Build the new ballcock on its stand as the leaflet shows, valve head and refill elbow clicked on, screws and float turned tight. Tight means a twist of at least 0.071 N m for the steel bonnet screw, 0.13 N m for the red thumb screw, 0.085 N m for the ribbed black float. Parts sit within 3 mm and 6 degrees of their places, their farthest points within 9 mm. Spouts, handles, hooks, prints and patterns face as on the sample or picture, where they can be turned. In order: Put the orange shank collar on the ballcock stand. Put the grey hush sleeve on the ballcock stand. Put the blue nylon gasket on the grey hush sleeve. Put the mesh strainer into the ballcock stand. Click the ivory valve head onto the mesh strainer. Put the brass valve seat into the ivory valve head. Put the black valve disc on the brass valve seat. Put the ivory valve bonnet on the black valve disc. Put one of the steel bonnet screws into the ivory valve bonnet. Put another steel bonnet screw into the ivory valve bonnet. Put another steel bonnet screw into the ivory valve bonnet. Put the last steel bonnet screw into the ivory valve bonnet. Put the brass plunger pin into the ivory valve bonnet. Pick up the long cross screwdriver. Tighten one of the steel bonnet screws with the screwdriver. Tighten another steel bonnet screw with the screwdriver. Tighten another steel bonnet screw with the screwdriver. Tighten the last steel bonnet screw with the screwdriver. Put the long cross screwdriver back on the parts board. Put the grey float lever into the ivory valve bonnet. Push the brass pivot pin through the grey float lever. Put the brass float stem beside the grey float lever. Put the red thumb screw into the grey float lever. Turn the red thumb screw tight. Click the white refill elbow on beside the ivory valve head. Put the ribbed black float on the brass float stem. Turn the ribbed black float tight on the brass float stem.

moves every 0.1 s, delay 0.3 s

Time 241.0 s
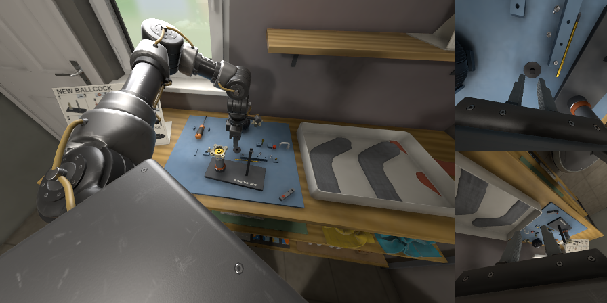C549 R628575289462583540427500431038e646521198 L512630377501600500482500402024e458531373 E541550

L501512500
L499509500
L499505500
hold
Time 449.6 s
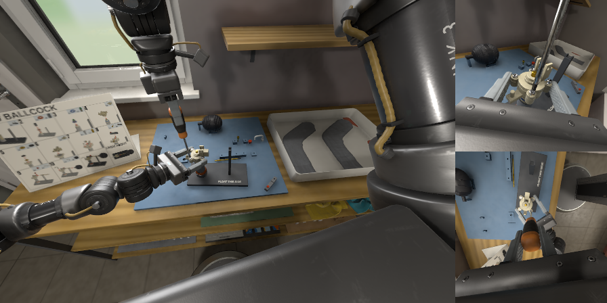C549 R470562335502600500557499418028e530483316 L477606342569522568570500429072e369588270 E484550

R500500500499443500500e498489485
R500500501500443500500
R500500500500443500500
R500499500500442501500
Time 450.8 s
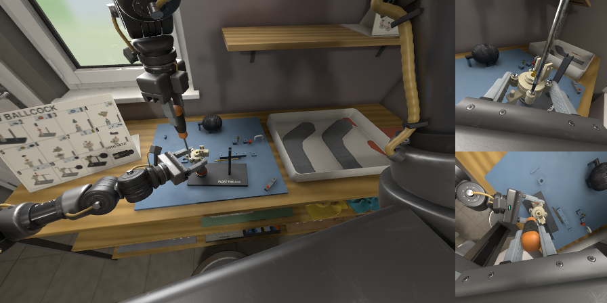C549 R470562335501600500518499598028e530476306 L477607342569522568570500429072e369589270 E484550

R500500500499443500500e500499499
R500499500500443500500e500500500
R500499500500446500500
R500500501499465500500e500500500
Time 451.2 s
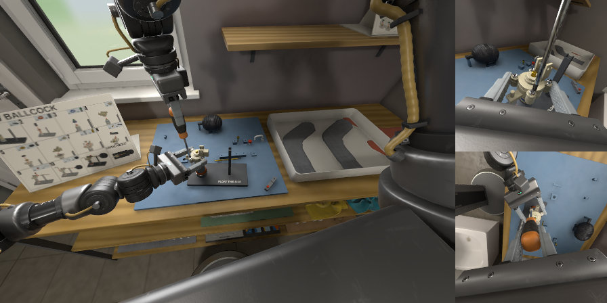C549 R470562335501600500440501580028e530476306 L477606342569522568570500429072e369588270 E484550

R500500501499486500500
hold
hold
hold
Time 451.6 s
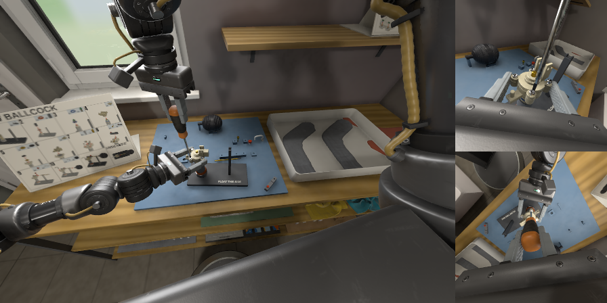C549 R470562335501600499405501531028e530476306 L477607342569522568570500429072e369589270 E484550

hold
R499501500
R499503500500503500500
R500504500500508500500
R500504500501521500500
R500503500500537500500
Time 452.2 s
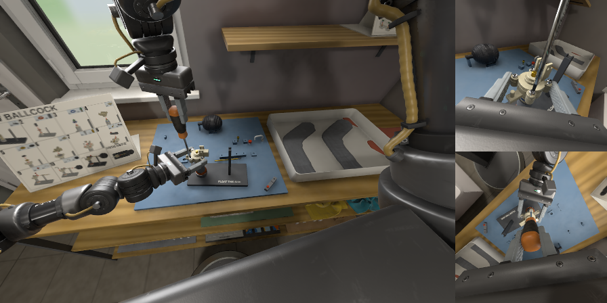C549 R469562335501600499405501531028e530476306 L477607342569522568570500429072e369589270 E484550

R500503500500549500500
R500503501500553500500
R500503500500554500500
R500502500500554501500
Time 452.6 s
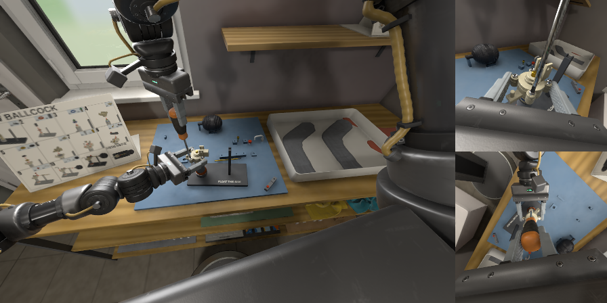C549 R469563335501600500429501571028e530478309 L477607342569522568570500429072e369589270 E484550

R500502500500554501500
R500502501500554500500
R500502500500553500500
R500502500500553500500
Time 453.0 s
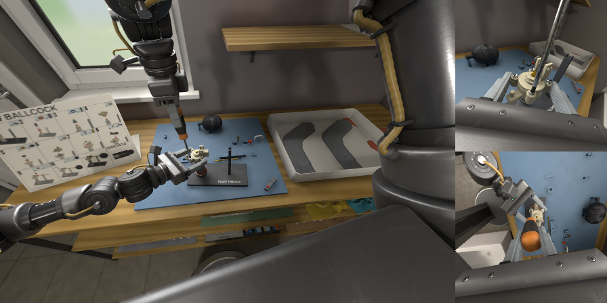C549 R469563335501600501489500599028e531481313 L477607342569522568570500429072e369589270 E484550

R500502500500554500500
R500502501500554500500
R500502500500555500500
R500502500500555500500
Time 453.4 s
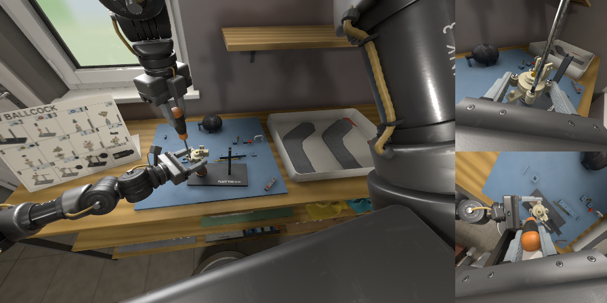C549 R469563335501600501560499580028e531485318 L477607342569522569570500429072e369589270 E484550

R500502500500554500500
R500502501500554500500
R501502500500554500500
R501502500501555500500
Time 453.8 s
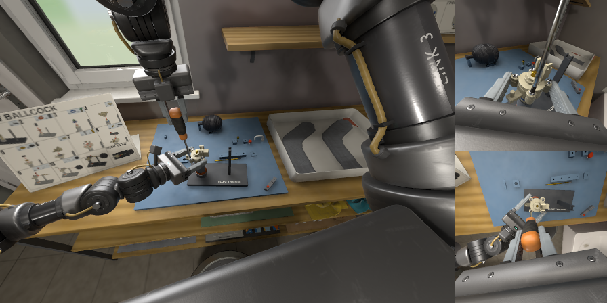C549 R469563335502600501599498515028e530489321 L477607342569522569570500429072e369589270 E484550

R500502500500554500500
R500502501500554500500
R500502500500554500500
R500502500501554500500
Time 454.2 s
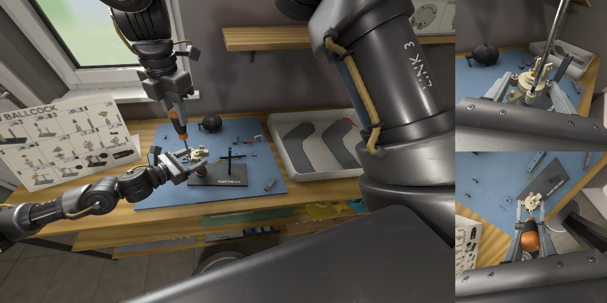C549 R469563335501600500582499443028e529493325 L477607342569522569570500429072e369589270 E484550

R500503500500554500500
R500503501500554500500
R500502501500555500500
R500502500500547500500
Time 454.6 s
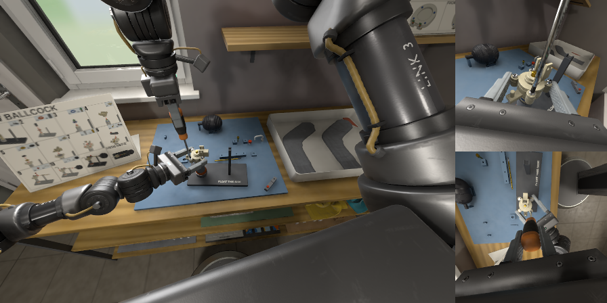C549 R469563335501600500511500401028e530493325 L477607342569522569570500429072e369589270 E484550

R500502500500527500500
hold
hold
R500497500
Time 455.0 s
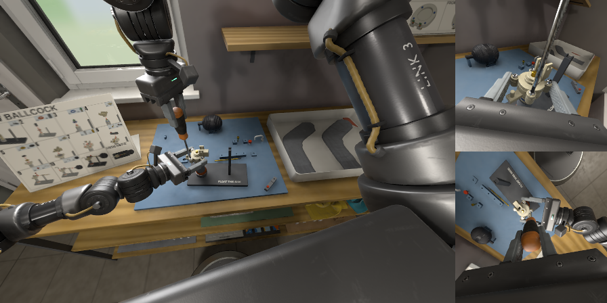C549 R470563335501600500453500412028e530493326 L477607342569522569570500429072e369589270 E484550

R499495500500496500500e499491492
R499496500500477500500e500480482
R500499500500457500500e501479482
R501499500499445500500
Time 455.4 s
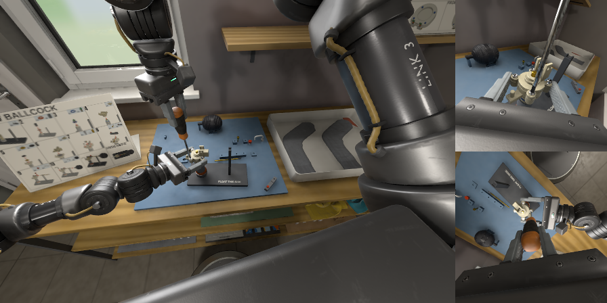C549 R470562335501600500451500413028e530493325 L477607342569522569570500429072e369589270 E484550

R500499501499443500500
R500500501500442500500
R500500501500443500500e500489488
R500500500500443500500
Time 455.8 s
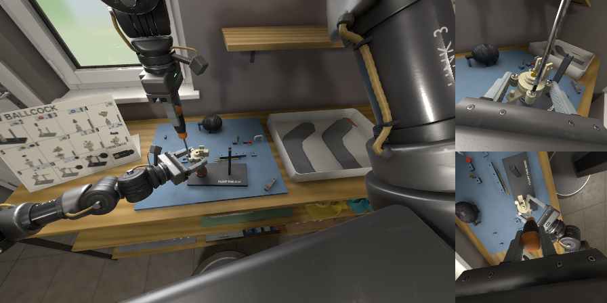C549 R469562335501600499510499400028e530486319 L477607342569522568570500429072e369589271 E484550

R500499500499443500500
R500500500499443500500
R500500501500443500500e500490486
R500500501500443501500
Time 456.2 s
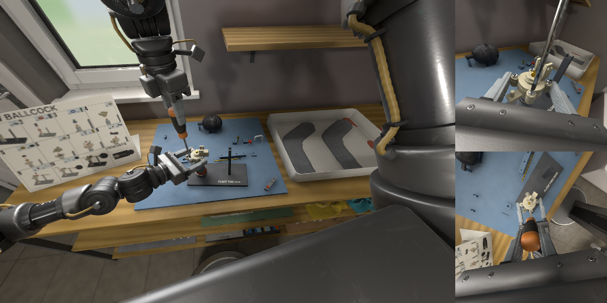C549 R469562335501600500580499439028e530482315 L477607342569522568570500429072e369589270 E484550

R500499500499443500500
R500499500499443500500
R500500500500442500500
R500500500499442501500e500495494
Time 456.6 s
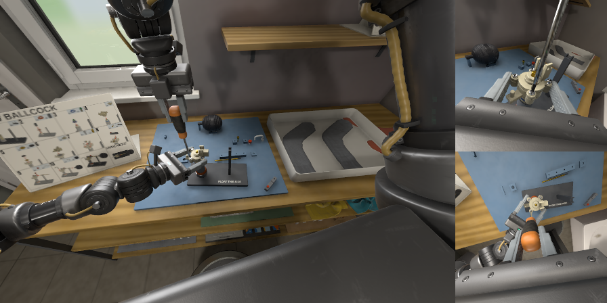C549 R469562335501600501599499516028e530478310 L477606342569522568570500429072e369588270 E484550

R500500500499443500500e501499499
R500500501499443500500e501500501
R500500501500443500500e500500500
R500499500499443500500e501500501
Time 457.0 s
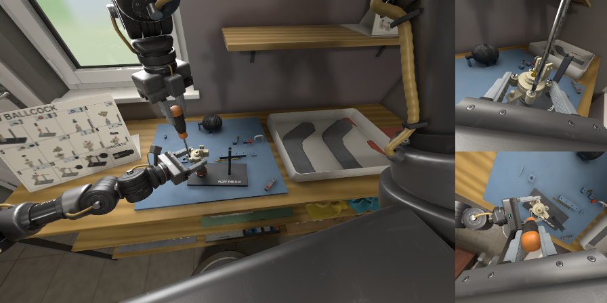C549 R469562335501600500555499583028e530476305 L477607342569522568570500429072e369589271 E484550

R500499500499442500500e501501501
R500500500499443500500e500500500
R500500500499442500500e500499499
R500500500499442500500e500500500
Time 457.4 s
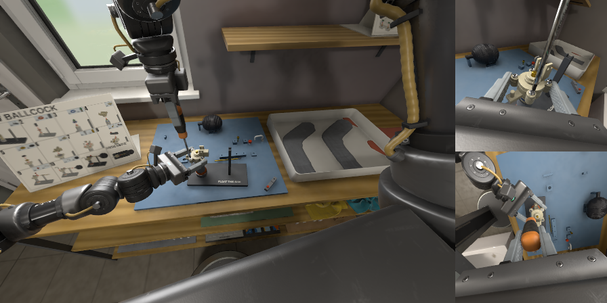C549 R469562335501600500477500597028e530476306 L477607342569522568570500429072e369589270 E484550

R500500500500446500500e500500500
R500500500500466500500
R500500500500486500500
hold
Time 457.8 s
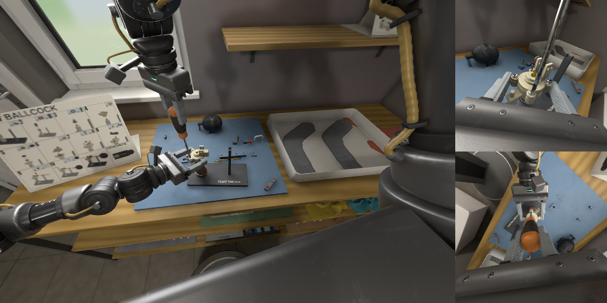C549 R469562335501600500413501550028e530476306 L477607342569522568570500429072e369588270 E484550

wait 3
R500501501
R499502501500503500500
R499503500500508500500
R500504500500521500500
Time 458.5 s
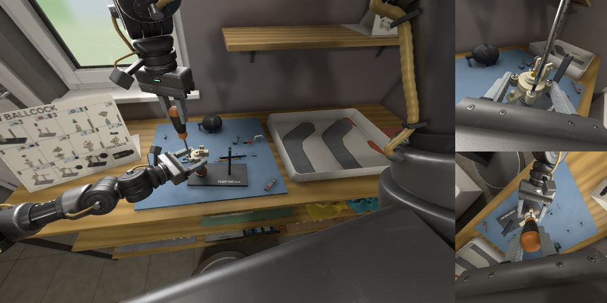C549 R469562335501600500405501530028e530476305 L477607342569522568570500429072e369589270 E484550

R500504500500538500500
R500503501500549501500
R500503500500553501500
R500503500500554501500
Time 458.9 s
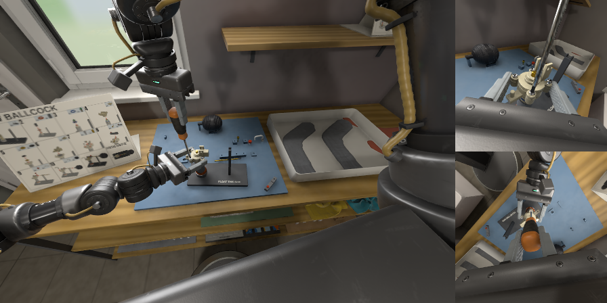C549 R469563335501600500410501543028e529477307 L477607342569522568570500429072e369589270 E484550

R500503500500554500500
R500502501500554500500
R500502501500554500500
R500502500501554500500
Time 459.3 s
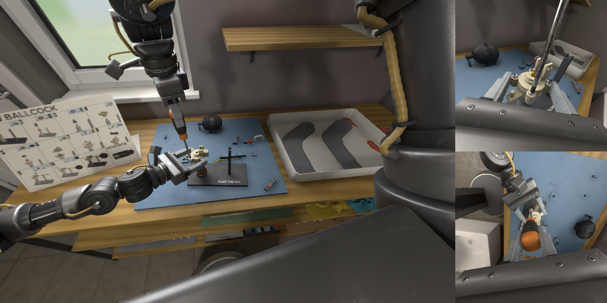C549 R469563335501600500461500592028e531480312 L477607342569522569570500429072e369589270 E484550

R500502500501555500500
R500502501501553500500
R500502501500541501500
R500500500500488500500 L500500500500500500500
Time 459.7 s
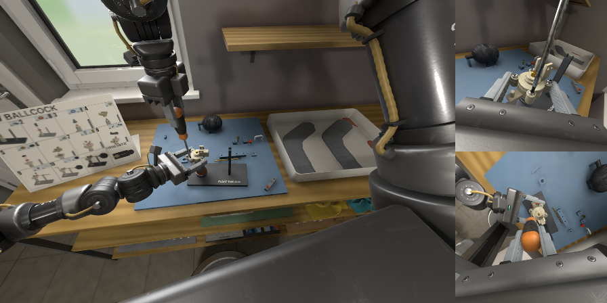C549 R469563335501600501535499594028e531483316 L477607342569522568570500429072e369589270 E484550

hold
hold
hold
hold
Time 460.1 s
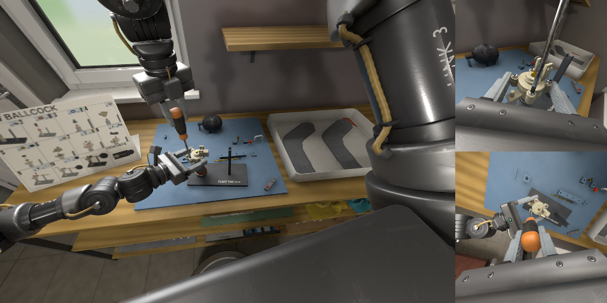C549 R469563335501600501569499572028e530486319 L477607342570522568570500429072e369589270 E484550

R500500500500515500500
R500500500501531500500e500500499
R500501501501539500500
R500501500501537500500e500500500
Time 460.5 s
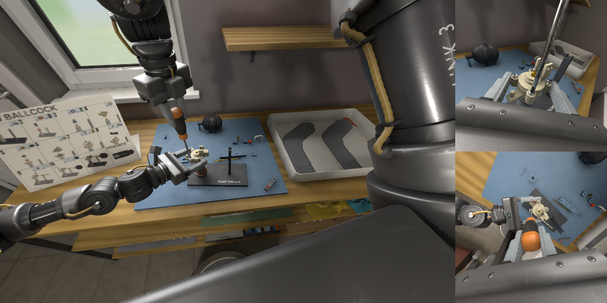C549 R469563335501600501564499577028e530486318 L477607342570522568570500429072e369589270 E484550

R500501500500525500500
R500501501500511500500
hold
hold
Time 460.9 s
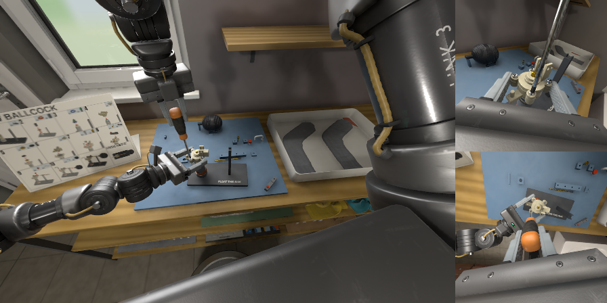C549 R469563335502600501591498541028e530486318 L477607342570522568570500429072e369589270 E484550

hold
R500501500500496500500
R500499500500492500500
R500494500500492500500
R500489500500493500500
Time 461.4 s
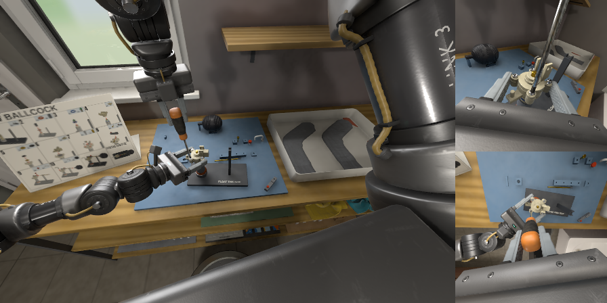C549 R469563335502600501593498537028e530486318 L477607342570522568570500429072e369589270 E484550

R500491500500477500500
R500496500500458500500
R500499500499447500500
R500499500499445500500e502489487
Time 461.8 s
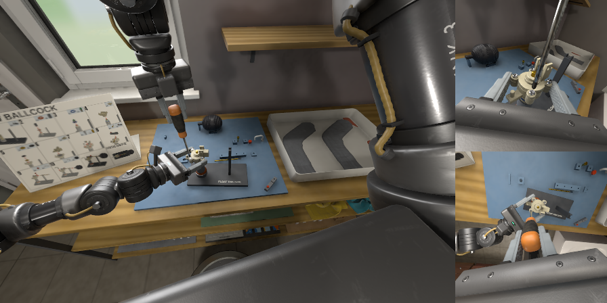C549 R469560335502600501584498555028e530483316 L477607342570522568570500429072e369589270 E484550

R500499499499445500500
R501500499499445500500
R500500500499445500500
R500500501499445500500
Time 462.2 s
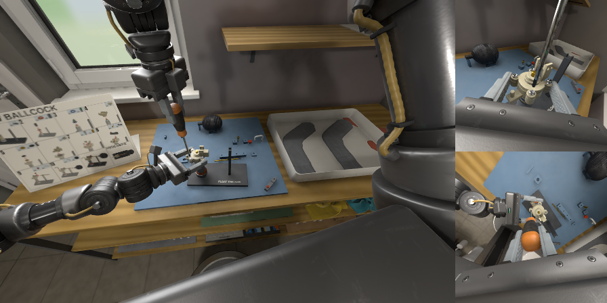C549 R469560335501600501531499595028e530480312 L477607342570522568570500429072e369589270 E484550

R500499500499445500500
R500499500499445500500
R500499500499445500500e500496494
R502500500499448500500e502499500
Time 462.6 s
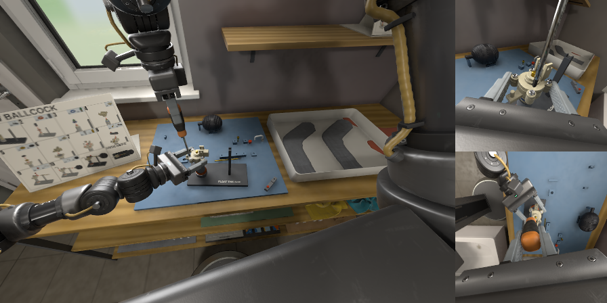C549 R469560335501600500455500589028e530477307 L477607342570522568570500429072e369589270 E484550

R512501500499467500500
R522501500
R526501500500498500500
R522501500
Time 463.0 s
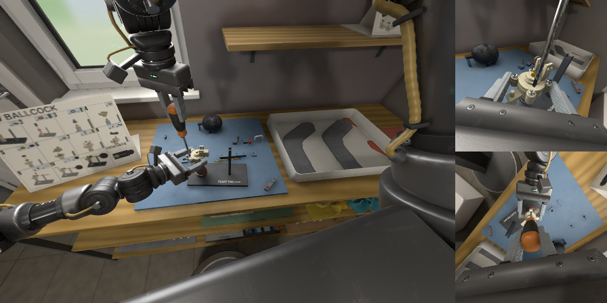C549 R470560335501600500406501535028e530475305 L477607342570522568570500429072e369589270 E484550

R513501500
hold
hold
hold
